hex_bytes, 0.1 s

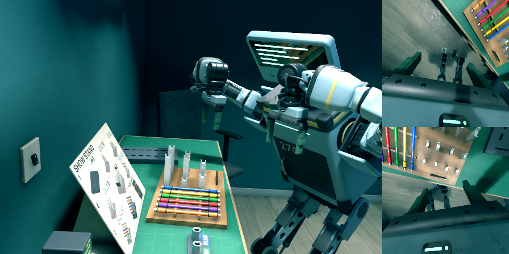R 101 349 1324, -5 100 0, -45 -2 89, 80. L 302 311 992, 0 100 0, -52 0 85, 110. Base. Camera 601, 2 27 96, 100 -6 0

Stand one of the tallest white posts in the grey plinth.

8AC8698927D18708D5921800800800800800800000800800800
